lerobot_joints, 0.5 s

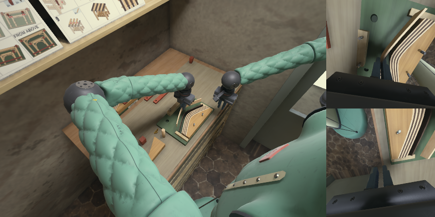R joints 43 80 -76 134 60 -72 -43, 457 -394 119, 0 1 -100, 98 19 0, 13. L joints 86 0 -115 93 84 -67 13, 612 -238 103, -1 5 -100, -99 -15 1, 4. Torso joints 901. Base. Camera 200 224 914, 48 -36 -80, -66 -75 -5
{"right_j1.pos": 42.9, "right_j2.pos": 79.6, "right_j3.pos": -76.1, "right_j4.pos": 133.6, "right_j5.pos": 60.3, "right_j6.pos": -72.4, "right_j7.pos": -43.1, "right_grip.pos": 12, "left_j1.pos": 85.6, "left_j2.pos": 0.1, "left_j3.pos": -115.5, "left_j4.pos": 92.7, "left_j5.pos": 84.5, "left_j6.pos": -67.4, "left_j7.pos": 13.4, "left_grip.pos": 4, "t1.pos": 900.5, "forward.pos": 0.0, "left.pos": 0.0, "turn_left.pos": 0.0}

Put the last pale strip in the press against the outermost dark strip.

{"right_j1.pos": 42.8, "right_j2.pos": 79.7, "right_j3.pos": -76.1, "right_j4.pos": 133.7, "right_j5.pos": 60.3, "right_j6.pos": -72.3, "right_j7.pos": -43.2, "right_grip.pos": 12, "left_j1.pos": 84.9, "left_j2.pos": -0.3, "left_j3.pos": -115.9, "left_j4.pos": 91.9, "left_j5.pos": 83.9, "left_j6.pos": -67.4, "left_j7.pos": 13.4, "left_grip.pos": 0, "t1.pos": 900.5, "forward.pos": 0.0, "left.pos": 0.1, "turn_left.pos": 0.0}
